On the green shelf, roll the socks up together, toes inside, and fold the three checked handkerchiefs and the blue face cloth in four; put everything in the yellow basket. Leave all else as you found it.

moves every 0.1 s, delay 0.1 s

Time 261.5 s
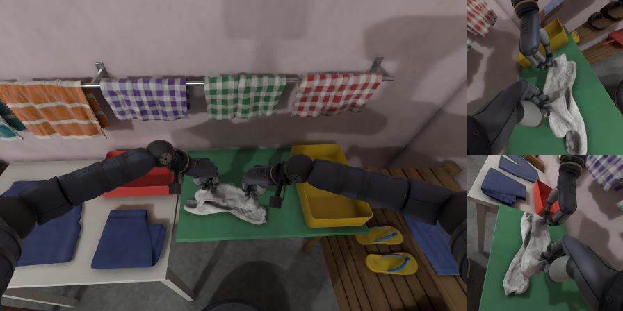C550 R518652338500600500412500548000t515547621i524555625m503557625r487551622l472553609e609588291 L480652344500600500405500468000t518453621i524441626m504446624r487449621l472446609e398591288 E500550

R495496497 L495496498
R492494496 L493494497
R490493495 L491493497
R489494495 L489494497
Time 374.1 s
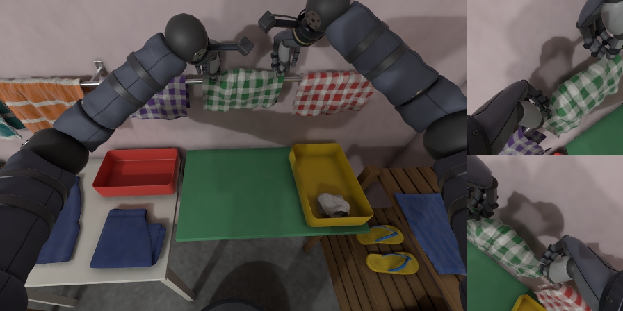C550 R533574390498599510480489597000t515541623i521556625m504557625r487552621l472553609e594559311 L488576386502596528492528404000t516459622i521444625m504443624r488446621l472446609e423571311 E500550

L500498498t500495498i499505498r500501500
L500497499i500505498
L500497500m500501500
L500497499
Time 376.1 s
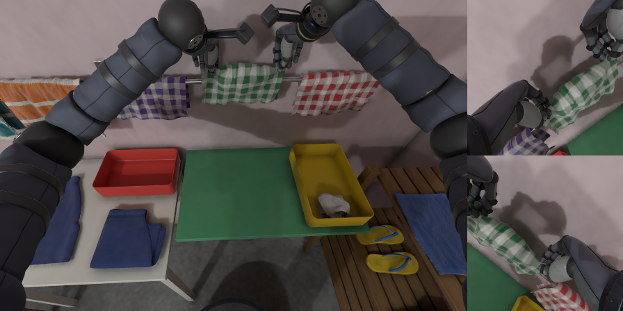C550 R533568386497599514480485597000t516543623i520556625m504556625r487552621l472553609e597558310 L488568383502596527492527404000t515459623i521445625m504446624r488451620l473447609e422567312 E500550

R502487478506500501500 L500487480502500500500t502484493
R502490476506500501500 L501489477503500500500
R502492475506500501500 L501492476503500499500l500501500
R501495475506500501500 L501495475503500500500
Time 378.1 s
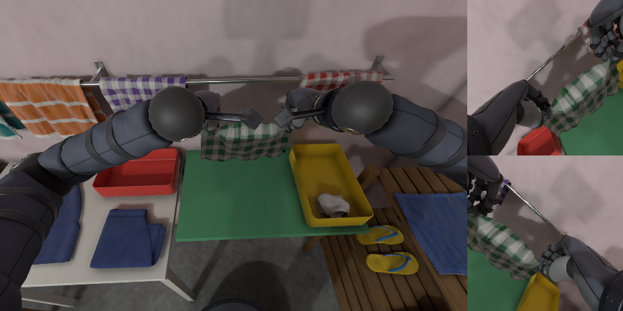C550 R536586346495597525481475595000t516544622i522556625m504554624r487551621l472553609e617572291 L490586344502597525492525403000t515459623i520445626m505446624r488452620l473449609e415581304 E500550

R500525494496500499500e503506495 L501525495497500500500
R499526496496500499500 L500525495496500500500
R500525497496500499500 L499526496496500501500
R500525497496500499500 L500526498496500501500
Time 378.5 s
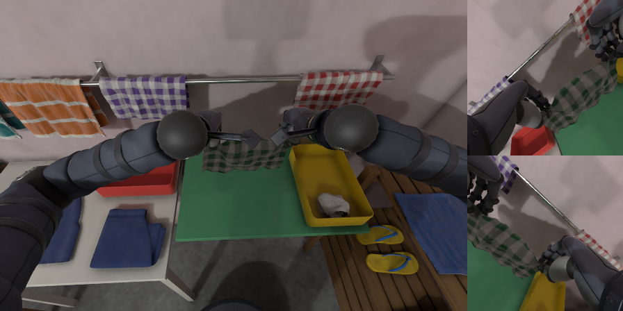C550 R536598344496598519481481596000t516544622i522556625m504554624r487551621l472553609e618575289 L490597341502598519492520402000t515459623i520445626m505446624r488452620l473449609e413587301 E500550

R500526498496500499500 L501526498495500500500
R500526498496500499500 L500525498496500500500e496508493
R500526498496500499500 L500526498496500500500e496507493
R500526498496500500500 L500526498496500500500e498508493
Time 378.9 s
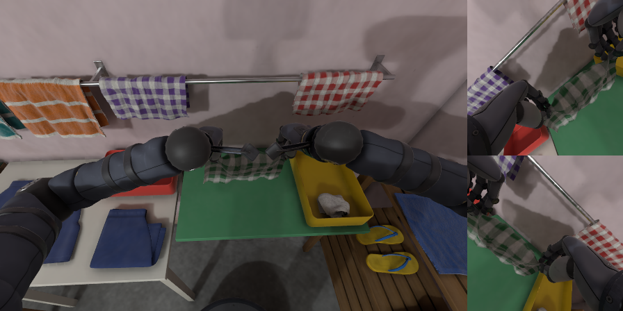C550 R536609343498599513480487597000t516544622i522556625m504554624r487551621l472553609e618579287 L490609340501599513492513401000t515459623i520445626m505446624r488452620l473449609e412592297 E500550

R500525498496500500500 L500526498496500500500
R500526497496500499500 L500526498496500501500
R500526498496500499500 L500526497496500501500
R500526498496500499500 L500525498496500500500
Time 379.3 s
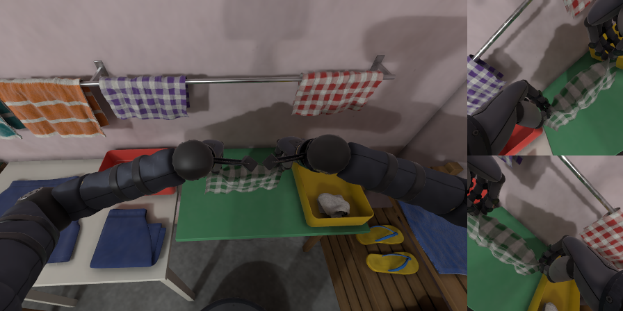C550 R536621341499600506480494598000t516544622i522556625m504554624r487551621l472553609e617583285 L490621339500600507492507401000t515459623i520445626m505446624r488452620l473449609e411596294 E500550

R500523498497500499500 L500522498496500500500
R500517498497500499500 L500518498497500500500
R500510499e500500500 L500511499
R500504500
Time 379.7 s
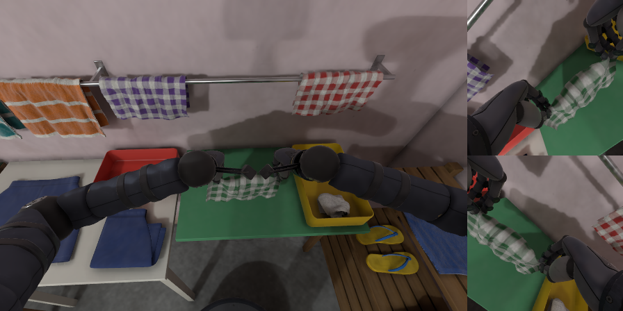C550 R536631340500600501480499598000t516544622i522556625m504554624r487551621l472553609e616587284 L490631337500600501492501400000t515459623i520445626m505446624r488452620l473449609e411599291 E500550

hold
hold
hold
hold
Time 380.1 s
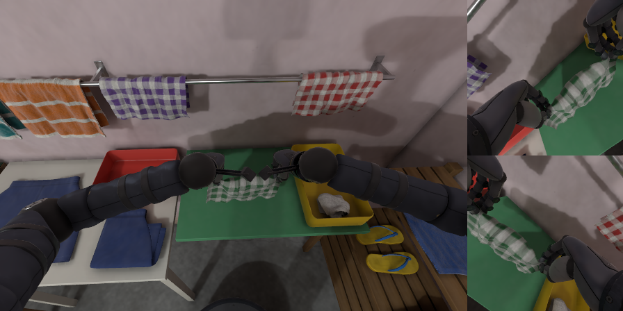C550 R536632340500600500480500598000t516544622i522556625m504554624r487551621l472553609e616587284 L490632338500600501492501400000t515459623i520445626m505446624r488452620l473449609e411599291 E500550

hold
hold
R500504501499500501500 L500504501498500500500
R500508502497501501500 L500508502497499499500
R500512503496502501500 L500512503496498498500
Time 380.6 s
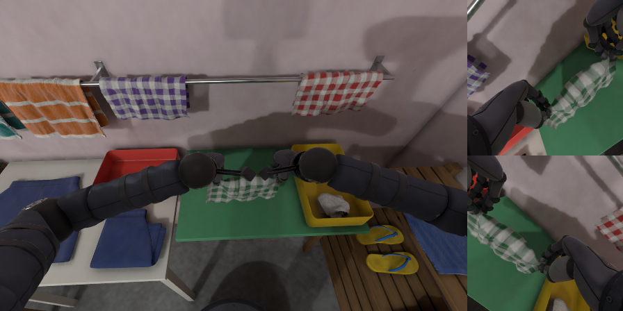C550 R536633341500600500480500598000t516544622i522556625m504554624r487551621l472553609e616587284 L490633338500600500492500400000t515459623i520445626m505446624r488452620l473449609e411600291 E500550

R500515504496502502500 L499516504496498498500
R501517505495502502500 L498517505495498498500e500501499
R501517505495502501500 L499517505495498498500
R500516506494502501500 L499516507495498498500
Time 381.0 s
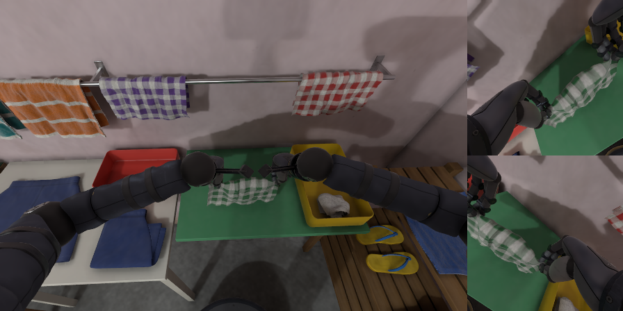C550 R536639342497600493483507598000t516544622i522556625m504554624r487551621l472553609e614589284 L490639339503600493495493400000t515459623i520445626m505446624r488452620l473449609e412601290 E500550

R500516508493502502500 L499516508493498498500
R500515510493502502500 L499515509492498498500
R500515510493502501500 L499514510492499498500
R500514511492501501500m501497499 L499514511492499498500
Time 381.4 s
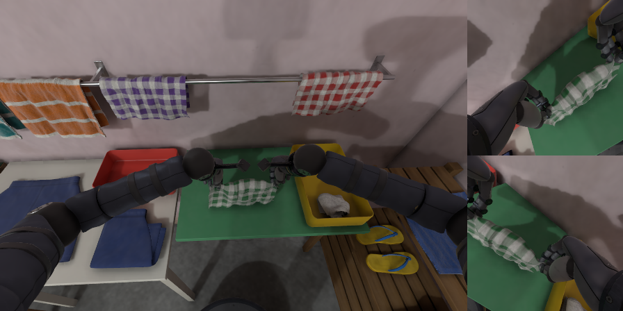C550 R536646345495598483486517598000t516544622i522556625m504554624r487551621l472553609e611591286 L490646342507598483498483402000t515459623i520445626m505446624r488452620l473449609e413602290 E500550

R500514512492501501500 L499514512492498498500
R500514512492501501500 L499514512492498498500
R499513512492501501500 L499514512493499499500
R499513513492501500500t502515493 L499514512493500499500
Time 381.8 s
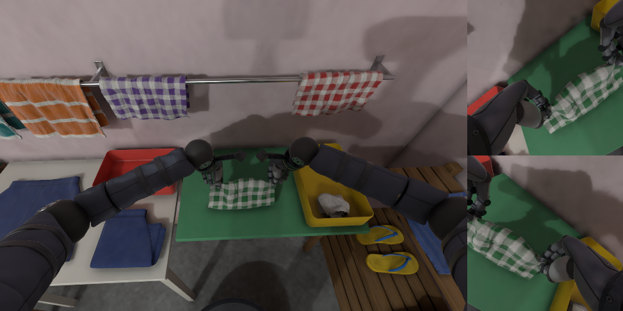C550 R536653350493595470487529595000t516544622i522556625m504554624r487551621l472553609e606592290 L490653347510595470499470404000t515459623i520445626m505446624r488452620l473449609e417602292 E500550

R500514513492501500500 L500513513492500499500
R500514513492501500500 L499513513492499499500
R499513513492500500500 L499513513492499499500
R499513513492500500500 L499513513492500499500
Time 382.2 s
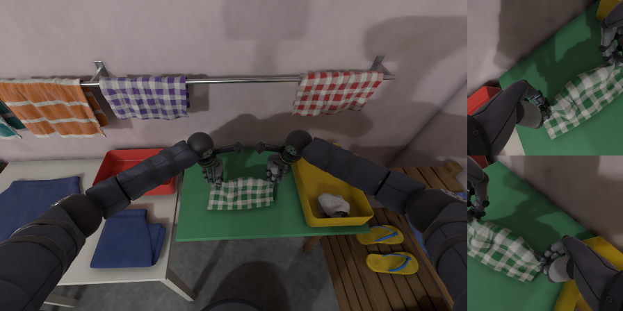C550 R536659355492591458488541591000t516544622i522556625m504554624r487551621l472553609e598593295 L489659352512590459499459409000t515459623i520445626m505446624r488452620l473449609e423602295 E500550

R500513513492500500500l501499500 L499513514492500499500
R500513514492500500500 L499513514492500500500
R499512515492500499500 L500513514492500500500
R499512514492499499500 L500512515492501500500
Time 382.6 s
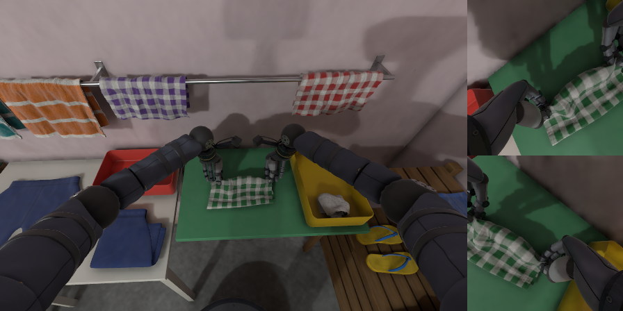C550 R535664360492584447488552584000t516544622i522556625m504554624r487551621l473553609e587593301 L489664358513584447498447415000t515459623i520445626m505446624r488452620l473449609e432600299 E500550

R500512514492499499500 L499511515492501500500
R500510512494499499500 L499509512494501500500
R500506508496500499500 L499507507496500500500
R501503503498500500500 L499504503498500500500
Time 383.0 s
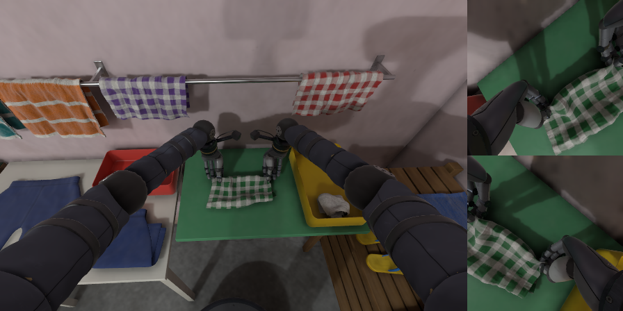C550 R535669366494577437487562577000t516544622i522556625m504554624r487551621l473552609e569591307 L489669363513577438497437422000t515459623i520445626m505446624r488452620l473449609e447594305 E500550

Rm500496498 L499501501
hold
hold
R500501500500500499500
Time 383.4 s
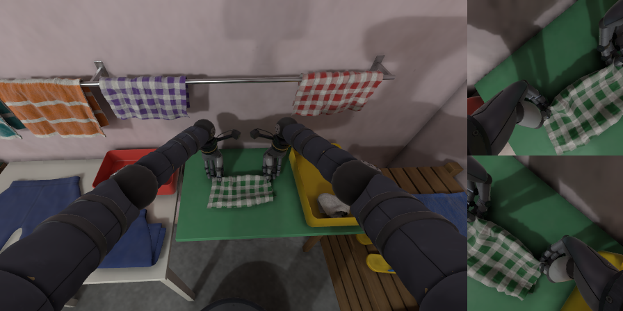C550 R535670367494576435487564576000t516544622i522556625m504554624r487551621l473552609e565590309 L489670364513576436496436423000t515459623i520445626m505446624r488452620l473449609e451592306 E500550

hold
R499499501501500500500 L500500501
R500499503502500500500 L500499503502499500500
R500500506503501500500 L500499505504499500500
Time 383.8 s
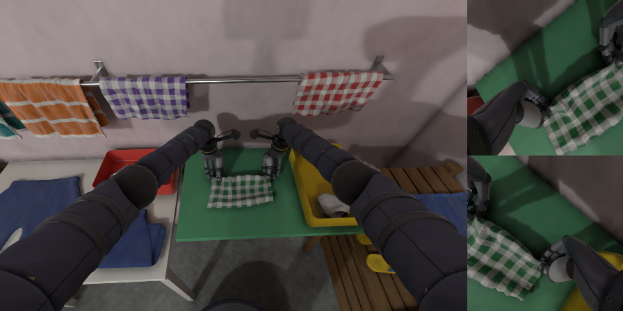C550 R535670367494576436488563576000t516544622i522556625m504554624r487551621l473552609e565590309 L489670364513576436497436423000t515459623i520445626m505446624r488452620l473449609e452591306 E500550

R500500508505501500500 L499500507505499500500
R499499509506501500500 L499499509506499500500
R500500509506501500500 L499499509506499500500
R500500509507501501500 L499500509507499501500
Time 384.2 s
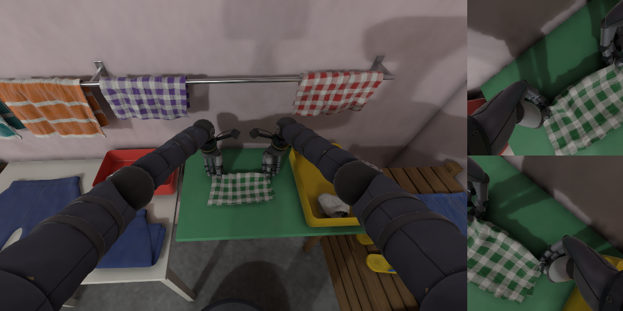C550 R535670371494581441489558581000t516544622i522556625m504554624r487551621l473552609e566590308 L488670368514580442498442419000t515459623i520445626m505446624r488452620l473449609e449593306 E500550

R500500509507501501500 L500500509507499501500
R500500509506501500500 L500500509506499500500
R499499509506501500500 L499500509506500500500
R499500508506500500500 L499500508506500500500
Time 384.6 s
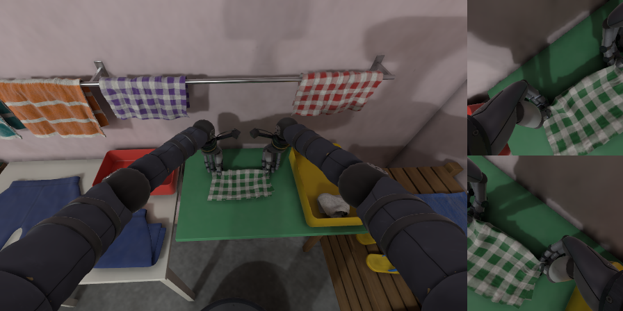C550 R534670375492586449489550586000t516544622i522556625m504554624r487551621l473552609e568591308 L488670372514586451500450413000t515459623i520445626m505446624r488452620l473449609e447593305 E500550

R500500507505500500500 L499500506505499500500
R500500504 L500500504
hold
hold
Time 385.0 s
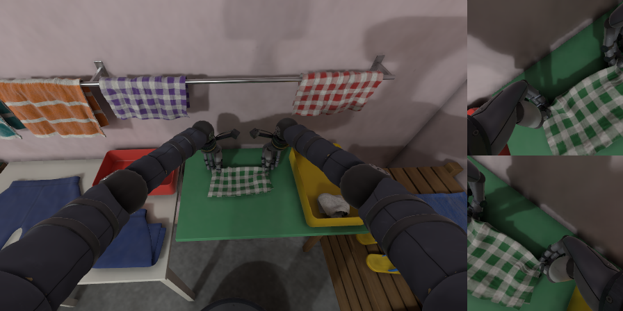C550 R534670378492589455490544589000t516544622i522556625m504554624r487551621l473552609e569591307 L488670375514589457500456410000t515459623i520445626m505446624r488452620l473449609e446594305 E500550

hold
R500499501502500500500t502515494 L499499500502500500500i500513495
R500499501504501500500t501509496i499492497m500498499r500502500l499502500 L499499500504500500500t502489496i500509496m500502499r500498500l499498500
R500500501505501500500t500499500i499498499m500502500r500505500l500505500e512501498 L500500501505499501500t500499500i501502499m500498501r500493501l499493500
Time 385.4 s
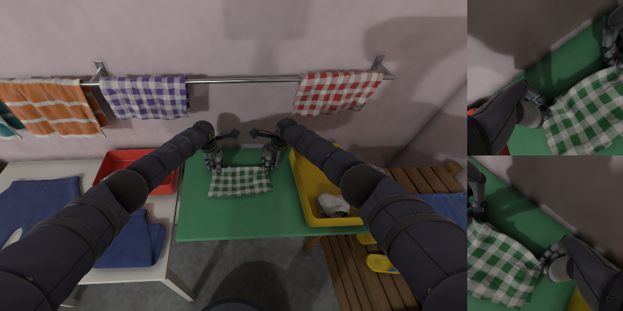C550 R534670378492590456489543590000t516544622i522556625m504554624r487551621l473552609e570591307 L488670375514590458500457410000t515459623i520445626m505446624r488452620l473449609e445594305 E500550

R500500502506501500500t499490502i499503500m500505501r500508500l499508500 L500499502506499501500t500507502i500495500m499494501r500489501l499488500
R500499503507501500500t500487502i499505500m500508501r500509500l500509500 L500499502507499500500t500510502i500493500m499493501r500489501l500491500e486503497
R500499502507501501500t500489502r500506500 L500499501507499500500r500494500l501494500
R499499502507501501500t500492501i500506500m500506500r500506500l500507500 L499499501507499501500t500507500i500494500m500494500r500494500l501494500
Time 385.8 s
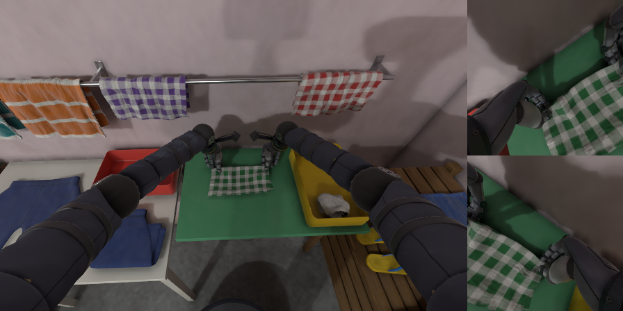C550 R534670380491593465491535593007t515537624i521559625m504559625r487559621l472560609e575592306 L488670377514593466502466406007t515464624i521442625m504441625r488441621l472439609e440596303 E500550

R499499502507501500500t500496500m500503500 L500499501507500500500t500503500i500497500m500497500r500497500l500496500
R499499502507501500500t500495500i500505500m500505500r500506500l500506500 L500498502507500500500t500505500i500495500m500495500r500494500l500494500
R500499502507501501500t500497500m500503500r500504500 L500498502506499500500i500497500l500497500
R500499502506500501500t500495500i500505500m500505500r500505500l500505500 L500499501506499500500t500506500i500494500m500495500r500494500l500495500
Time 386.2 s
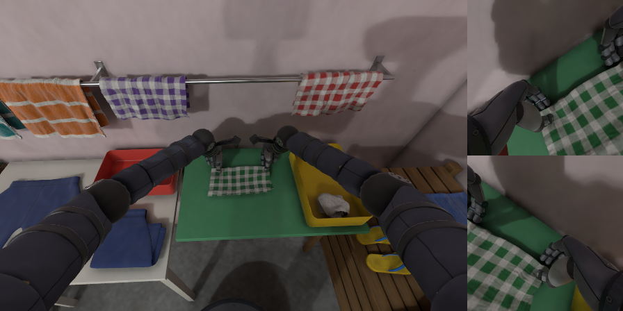C550 R534670381490596475492524597021t515529624i521565625m504565625r487565621l472567609e580593303 L487669378513596477503476403020t515470624i521436625m504436625r488436621l473433609e436598301 E500550

R500498502506500500500 L500498501506499501500t500503500i500497500m500497500r500497500l500497500
R500497501507501500500t500494500i500505500m500505500r500505500l500505500 L500497501506499501500t500506500i500494500m500494500r500494500l500494500
R500495500506501500500t500497500r500503500 L500496501506499500500t500503500i500497500m500497500r500497500l500497500
R500493500505501500500t500496500i500504500m500504500r500504500l501504500 L500494500505500500500t500505500i500496500m500496500r500496500l500496500
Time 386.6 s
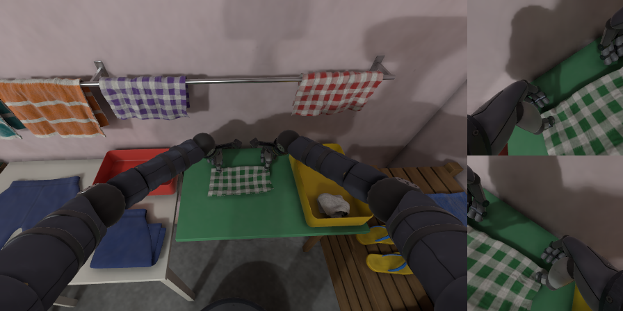C550 R534669382489598485493514599031t515524624i521570625m504570625r487570621l472573609e584595301 L487669379512598486504485401030t515476624i521430625m504430625r488430621l473428609e433600299 E500550

R499491500504500501500t500497500i500503500m500503500r500503500l500503500 L500491499504500500500i500497500m500497500r500497500l500497500
R500489499502500501500t500497500r500503500 L499489499503499500500t500503500
R501488498502500500500t500497500i500502500m500502500r500502500l500502500 L499488499t500502500i500498500m500498500r500498500l500498500
R501487498502499500500t500498500 L499487498502500500500
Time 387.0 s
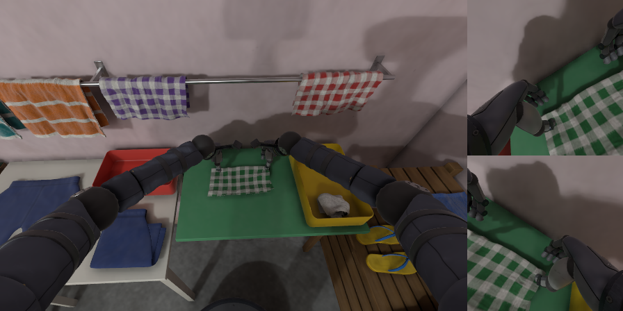C550 R534665382488599491493508599039t515520624i521574625m504574625r487575621l472577609e588595300 L487665379512599492505492400040t515480624i521426625m504426625r488425621l473423610e429600298 E500550

R501488497502498500500i500502500m500502500r500501500e510493500 L497487497502500500500
R501488497502496500500i500501500r500501500l500501500e511493500 L496488496502500500500
R501488497502495500500t500499500i500501500r500501500 L495488496502500500500
R501488497502495501500 L494488496502500500500
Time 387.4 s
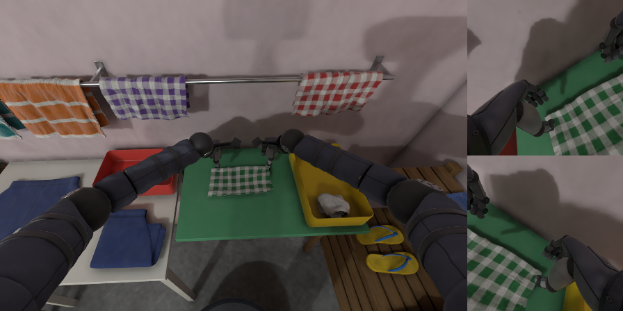C550 R534660382489599494490505599043t515518624i521576625m504576625r487576621l472578610e592592299 L486659378512599496505495400042t515481624i521425625m504425626r488424621l473422610e425600297 E500550

R502488497502495501500t500499500i500501500m500501500r500501500l500501500 L495488496502500500500e489495499
R502488497502494500500 L495489496502499500500
R501488497502495500500 L495489496502500500500
R501491497501496500500 L495491496502500500500
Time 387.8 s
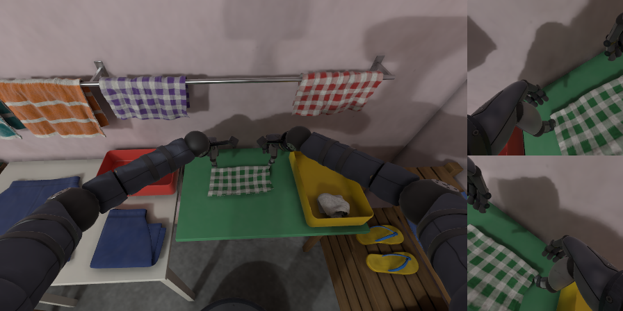C550 R535655380489599496482502598045t515517624i521577625m504577625r487577621l472579610e597590298 L484654376512599499506498400042t515481624i521425625m504425626r488424621l473422610e420599296 E500550

R501494498501497500500 L497493498
R500497499
R500499500 L500499500
hold
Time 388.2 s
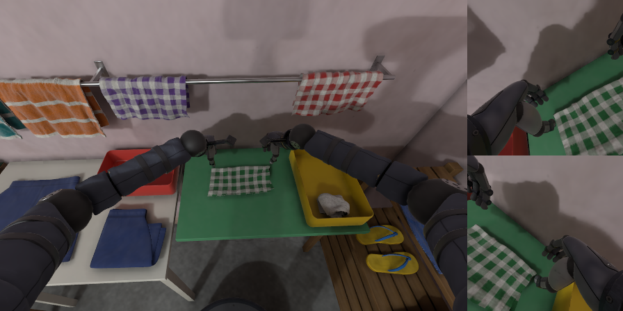C550 R535652380489599498477500597045t515517624i521577625m504577625r487577621l472579610e599589298 L483651375512599501506500400042t515481624i521425625m504425626r488424621l473422610e418598296 E500550

hold
R500501498501497500500 L497498497500501500500
R500502497501493500500i500499500m500499500 L494496494501502501500
R500504495501489499500 L491495490501504501500
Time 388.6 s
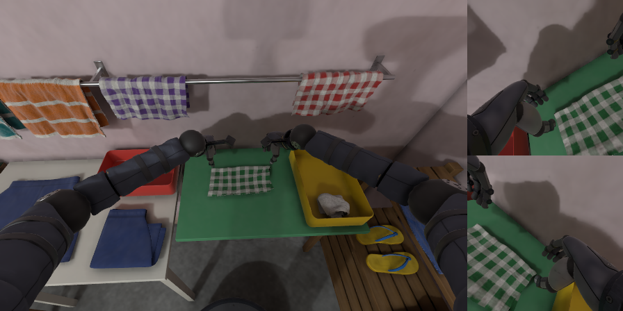C550 R535652379489599498474499597045t515517624i521577625m504577625r487577621l472579610e599589297 L482651374512599501505500400042t515481624i521425625m504425626r488424621l473422610e417598295 E500550

R500504494502486499500t501501500r500499500l500499500 L488494488501505501500t500501500l500499500
R500504494503485499500 L487492487501505501500
R500504494503485499500 L487492487501505501500
R500505494502485499500t500501500i500499500m500499500r500499500 L487493487501505500500
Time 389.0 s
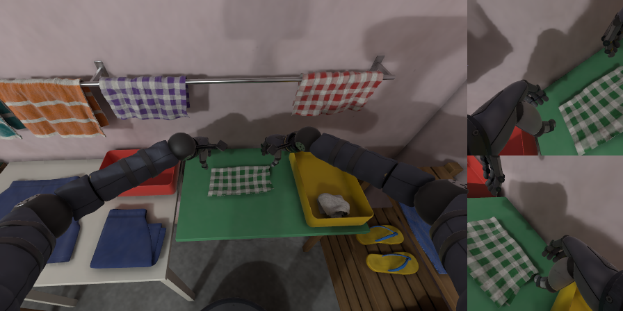C550 R535654377491600499454497589044t515518624i521576625m504576625r487577621l472578610e601588296 L477648369510599502498502400042t515482624i521425625m504425626r488424621l473422610e410597292 E500550

R500505494502485499500r500499500l500499500 L488492487501505500500
R500504494503485499500t500505500i500498500m500499500 L488492487501504501500
R500504493503485499500t500501500m500498500r500499500l500498500 L487492488501505501500i500499500m500499500r500499500
R500505493502485499500t500504500i500498500r500499500 L487493488501505501500
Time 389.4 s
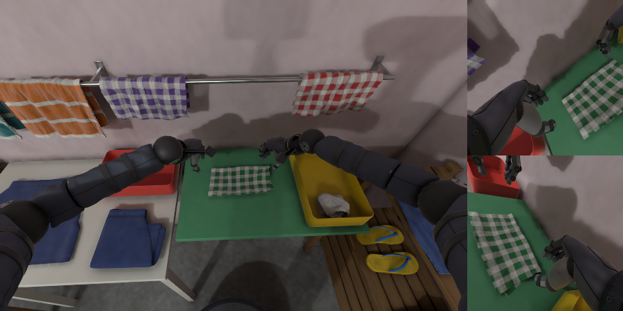C550 R535656374492600501435494576040t515520624i521575625m504575625r487576621l472578610e602587296 L471644363509600503491504401042t515482624i521425625m504425626r488424621l473422610e401595287 E500550

R500505494502485499500t499500500i500499500m501500500r500498500 L487493487502505501500
R499505494502485499500m500499500r500499500 L487492487501505501500
R499505494502485499500t500499500 L487492486501505501500e482488490
R500506495502485499500 L487492486501506501500
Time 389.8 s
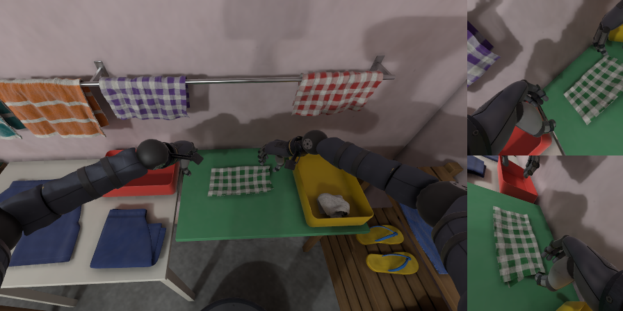C550 R535658371493600502419493559038t515521624i521573625m504574625r487574621l472576610e602588296 L465641358508600505483506402043t515482624i521424625m503424626r488423621l473422610e394592282 E500550

R500507495501485500500 L486492484501508501500
R499508496500485500500 L486492483501510501500
R499509496500485499500 L486492483501511501500
R499510497500485499500 L486491483501511501500
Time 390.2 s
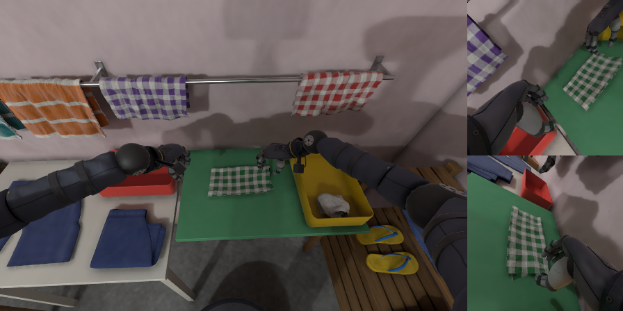C550 R535662370493600502408493539038t515521624i521573625m504573625r487574621l472576610e599591296 L459637351507600506470508405043t515482624i521424625m503424626r488423621l473422610e385586276 E500550

R500510497500485500500 L486491482501511501500
R500509497500485500500 L486491482501511501500
R499509497500484500500 L486491482500510502500
R499509497501484500500 L486492482500510502500
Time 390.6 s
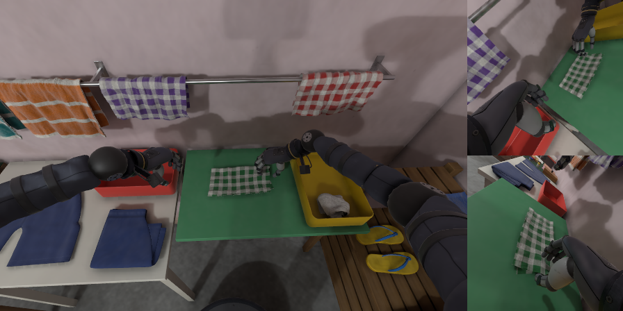C550 R535666368493600500402493516038t515521624i521573625m504573625r487574621l472576610e592594298 L453633343506600507454509412043t515482624i521424625m503424626r488423621l473422610e377579269 E500550

R499509497501486500500 L487492483501511501500
R500507498500489499500 L489493486501509501500
R500505499500491499500 L492495490500506500500
R500503499 L496498494500503500500
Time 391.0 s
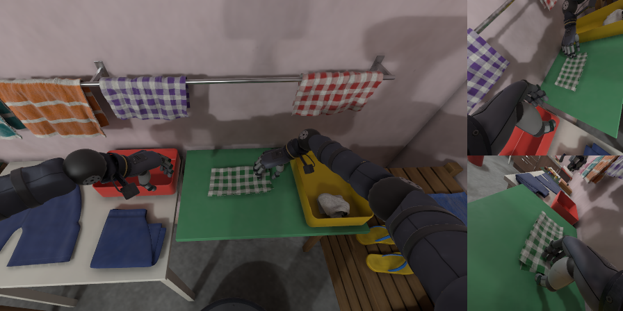C550 R534669367493600500400493496038t515521624i521573625m504573625r487574621l472576610e584594302 L448630336505600507442509419043t515482624i521424625m503424626r488423621l473422610e372571262 E500550

L499499498
hold
hold
R500500500
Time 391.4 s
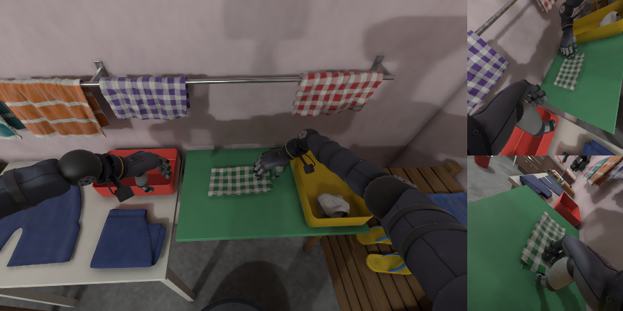C550 R534670367494600500400494494038t515521624i521573625m504573625r487574621l472576610e582594303 L447630335505600507441509420043t515482624i521424625m503424626r488423621l473422610e371570260 E500550

R500503500500500501500
R500505500
R500503500500500501500
hold
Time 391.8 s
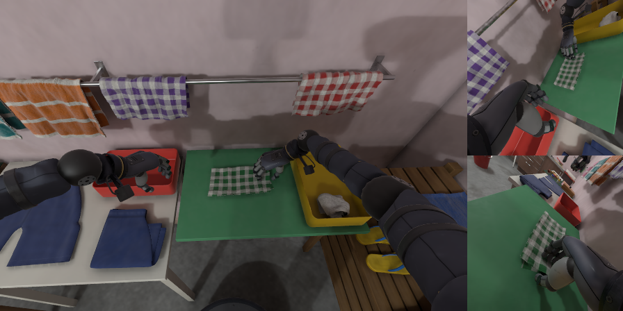C550 R534671367493600500400493494038t515521624i521573625m504573625r487574621l472576610e581595303 L447630335505600507441509420043t515482624i521424625m503424626r488423621l473422610e371570260 E500550

R500501499
R500502499t500499500
hold
R500503500
hold
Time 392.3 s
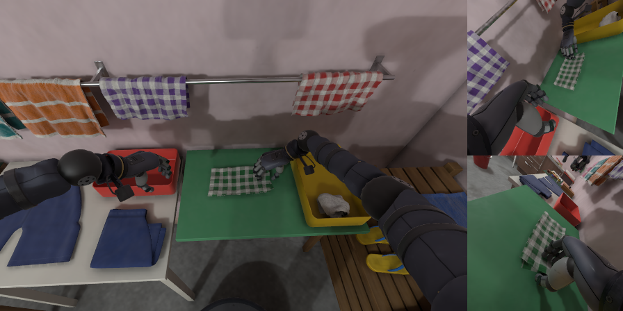C550 R534671367492600500400492494038t515520624i521573625m504573625r487574621l472576610e580595303 L447630335505600507441509420043t515482624i521424625m503424626r488423621l473422610e371570260 E500550

hold
hold
R500503499499500501500t500502500i500499500r500494500l500494500
Rt500509498i500495499m500498499
R499503499500500502500t501515497i500492499m500496499
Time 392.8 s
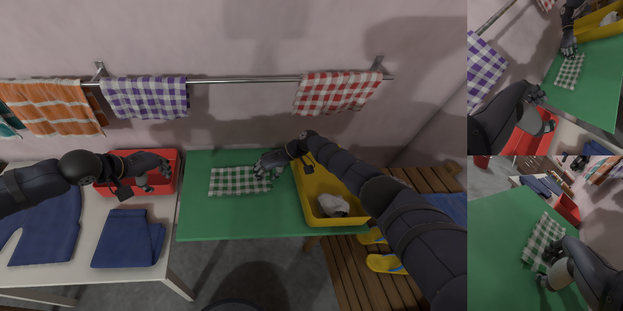C550 R534671367492600499400492494038t515520624i521573625m504573625r487571621l472573610e580595303 L447630335505600507441509420043t515482624i521424625m503424626r488423621l473422610e371570260 E500550

R497502499500500503500t502522495i500490498m500494499r500498500
Rt501513497i500494499r500498500l500498500
R498500500500500502500t501512496i500493498m500494499r500496500l500496500
R498500500500500502500t500507498i500494499m500495499r500495500l500495500
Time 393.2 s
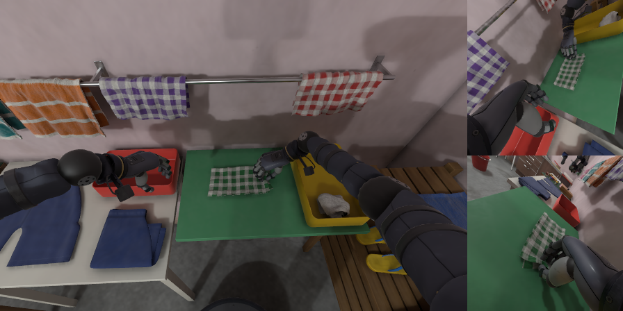C550 R533672367489599499401489494010t517540620i521563623m504567624r487567621l472570610e579595303 L447630335505600507441509420043t515482624i521424625m503424626r488423621l473422610e371570260 E500550

R497501500500500503500t500507498i500494499m500495499l501496500 L500500500
R498501500500500503500i500496500m500496500r500497500l501496500
R498502499500500502500t501505499i500495499m500496500r500497500l500496500
R498502500500500503500t501505499i499494499r500497500
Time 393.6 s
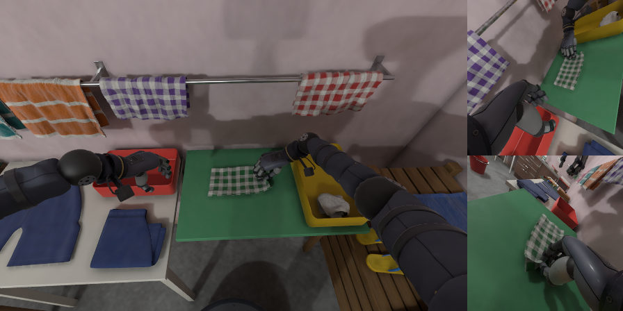C550 R532672367485599499401485494000t516545619i521559623m504562623r487562621l473564610e577596303 L447630335505600507441509420043t515482624i521424625m503424626r488423621l473422610e371570260 E500550

R498501500500500504500t501506498i499493498m500497499r500497500l500497500
R498501500499500504500t501507498m500497500r500497500l500497500
R498501500499500504500i500492498r500497500
R498501500500500505500t501508498m500497500
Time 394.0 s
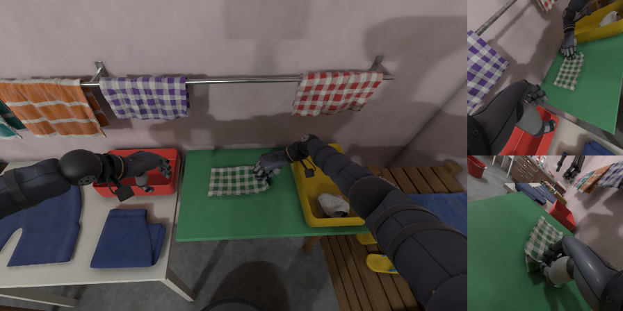C550 R531672367480598498402480495000t516545620i520559624m504559623r487559621l472560610e574596304 L447630335505600507441509420043t515482624i521424625m503424626r488423621l473422610e371570260 E500550

R499502499500500505500t501509497i500491497m501496499r500498500l500498500
Ri499490497r500498500
R500502500500500501500t501509496m500495498r500498500l500498500
Ri499489496m500496499
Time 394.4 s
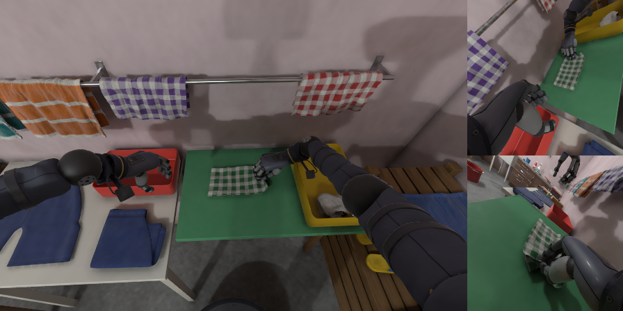C550 R530672367474597498404474494000t516546620i521559625m505558624r487556621l472558610e571596304 L447630335505600507441509420043t515482624i521424625m503424626r488423621l473422610e371570260 E500550

R500501500t501510496m500496499r500499500
Rm500496499r500499500l500499500
Ri500488496
R500502499m500495498r500499500
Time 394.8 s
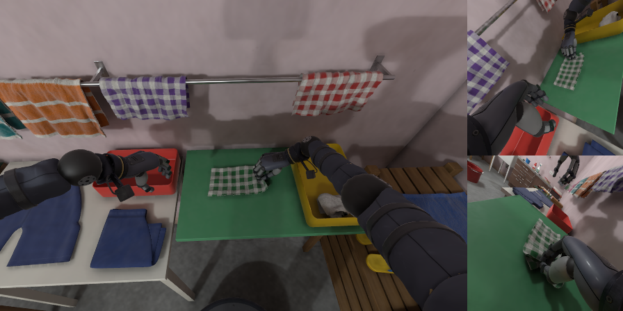C550 R530672367474596498404474494000t516546620i520559625m504557624r487555621l472557610e571595304 L447630335505600507441509420043t515482624i521424625m503424626r488423621l473422610e371570260 E500550

Rt501511496l501499500
hold
R501502500
Rr500499500
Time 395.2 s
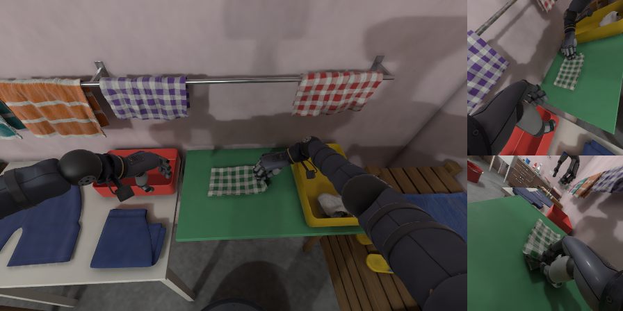C550 R530672367474596498404474494000t516546621i521560625m504557624r487554621l473556610e571596304 L447630335505600507441509420043t515482624i521424625m503424626r488423621l473422610e371570260 E500550

Rt501511495i499487495l500499500
R500501500
R498497500500500498500
R495492499500500497500
R493488499501500496500
